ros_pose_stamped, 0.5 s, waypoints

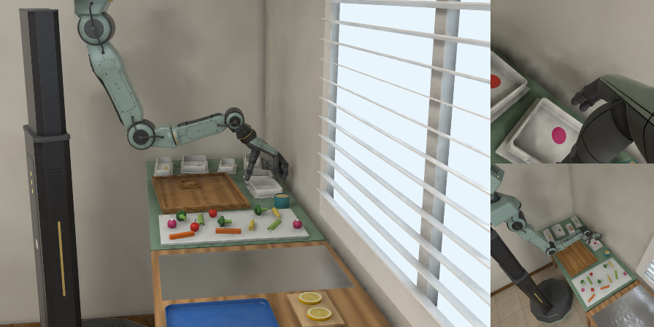R 645 -203 65, 0 0 -100, 97 -25 0, 115, tips 19 -13 147, 30 125 149, 8 126 150, -13 48 80. Base. Camera -500 -2372 743, 43 87 -25, 90 -44 0
pose: {position: {x: 0.6453, y: -0.2026, z: 0.0650}, orientation: {x: 0.790, y: 0.613, z: -0.003, w: 0.001}}
gripper: {position: 0.1152}
thumb: {thumb_x: 0.0194, thumb_y: -0.0131, thumb_z: 0.1475}
index: {index_x: 0.0304, index_y: 0.1250, index_z: 0.1492}
middle: {middle_x: 0.0080, middle_y: 0.1257, middle_z: 0.1499}
ring: {ring_x: -0.0131, ring_y: 0.0481, ring_z: 0.0796}
base: {forward: 0.0000, left: 0.0000, turn_left: 0.000}

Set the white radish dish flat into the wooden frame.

pose: {position: {x: 0.6438, y: -0.2037, z: 0.0470}, orientation: {x: 0.791, y: 0.612, z: -0.002, w: 0.001}}
gripper: {position: 0.1084}
thumb: {thumb_x: 0.0194, thumb_y: -0.0081, thumb_z: 0.1485}
index: {index_x: 0.0304, index_y: 0.1173, index_z: 0.1499}
middle: {middle_x: 0.0080, middle_y: 0.1212, middle_z: 0.1499}
ring: {ring_x: -0.0132, ring_y: 0.0481, ring_z: 0.0795}
